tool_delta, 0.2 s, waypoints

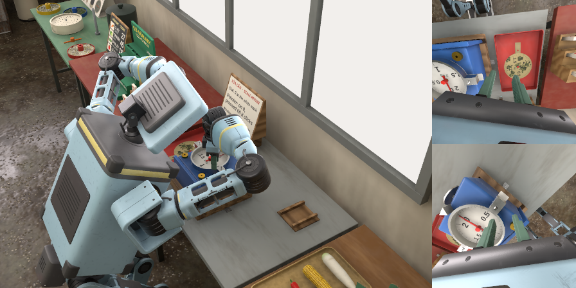R -29 1168 1362, -1 100 0, -14 0 -99, 36. L -183 1143 1607, 0 100 0, -20 0 98, 36. Base. Camera 1397, -1 62 78, 100 2 0

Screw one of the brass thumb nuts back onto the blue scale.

R489505500500500451500 L500500501500500500500
